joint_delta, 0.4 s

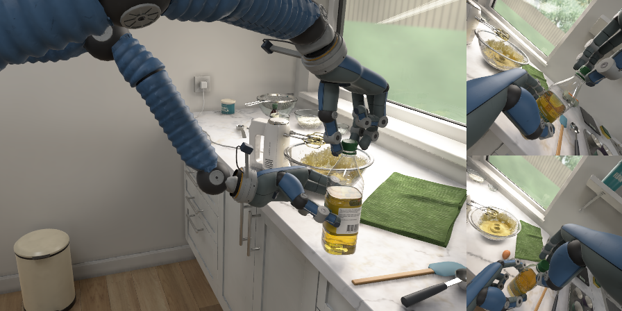R joints 113 13 56 59 -83 -42 37, 962 -102 280, 11 -1 -99, 97 20 10, 44, tips 26 40 198, 41 109 200, 11 110 200, -19 65 106. L joints 100 -11 20 68 9 44 54, 960 -95 104, 59 -74 -34, -78 -62 0, 78, tips 26 -23 198, 42 -126 200, 11 -128 199, -19 -69 90. Torso joints 369. Camera 377 -911 580, 33 88 -33, 94 -35 2

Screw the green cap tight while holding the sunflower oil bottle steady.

R387557711405646470011482t500509500i500488499m500490500r500500500 L497500500497498499501485t500480498i499510499m500509498r500500500
